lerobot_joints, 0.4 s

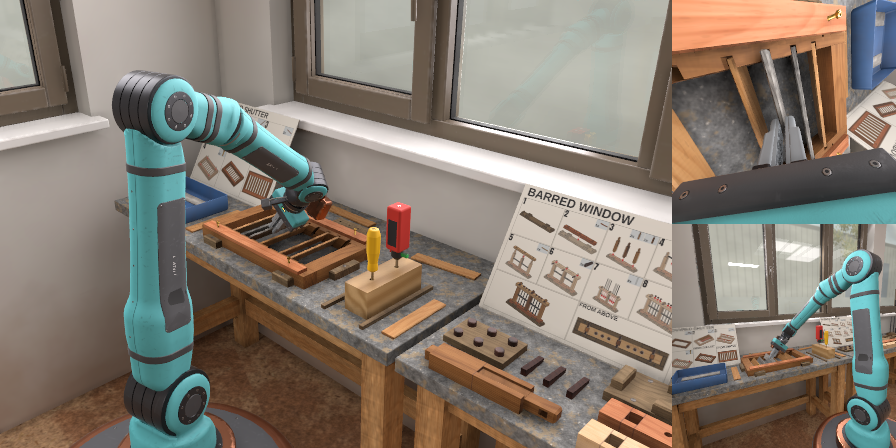R joints 22 1 125 50 55 -18, 632 -81 48, 37 53 -76, 44 62 65, 6. Camera -942 -546 797, 90 17 -41, 18 -98 -1
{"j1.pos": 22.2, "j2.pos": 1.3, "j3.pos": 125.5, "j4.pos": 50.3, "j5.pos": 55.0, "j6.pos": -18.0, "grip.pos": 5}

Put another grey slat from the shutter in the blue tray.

{"j1.pos": 17.2, "j2.pos": 1.7, "j3.pos": 118.8, "j4.pos": 43.8, "j5.pos": 63.5, "j6.pos": -18.7, "grip.pos": 0}
